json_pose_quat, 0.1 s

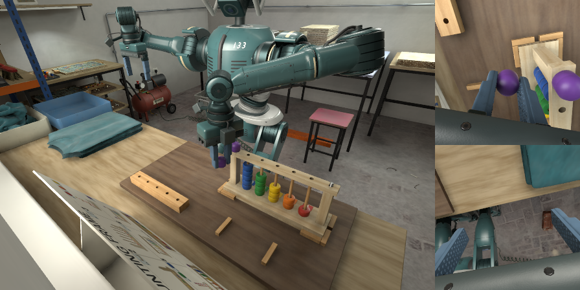R 286 -321 281, 0 0 -100, 0 -100 0, 110. L 435 213 157, 0 0 -100, -92 39 0, 27. Base. Camera 848 534 530, -66 -53 -52, -61 79 -3
{"right": {"position": [0.286, -0.321, 0.281], "rotation": [0.000, -1.000, 0.000, 0.001], "gripper": 0.110}, "left": {"position": [0.435, 0.213, 0.157], "rotation": [0.000, -0.554, 0.832, -0.001], "gripper": 0.027}, "base": [0.000, 0.000, 0.000]}

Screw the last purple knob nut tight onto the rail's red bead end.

{"right": {"position": [0.286, -0.321, 0.282]}, "left": {"position": [0.424, 0.258, 0.170], "rotation": [0.000, -0.642, 0.767, -0.001], "gripper": 0.021}}
